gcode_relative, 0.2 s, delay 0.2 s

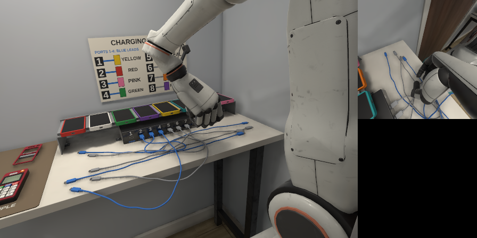R 515 -52 78, 41 -17 -90, -80 -54 -26, 3, tips 24 49 155, 25 85 157, 9 62 105, -14 57 94, -30 55 84. Base. Camera -71 268 343, 87 -34 -36, -39 -92 -7

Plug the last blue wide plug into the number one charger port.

G91 G1 X-9.3 Y-24.8 Z-3.9 A0.3 B2.1 C-7.7 S3.8
